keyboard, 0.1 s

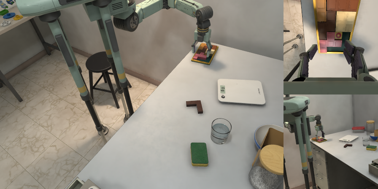R 267 818 1119, 0 100 0, 88 0 -47, 80. Base. Camera 872, -9 71 70, 99 12 0

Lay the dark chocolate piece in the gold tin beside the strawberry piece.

> a5 r9 s17 q5 x40
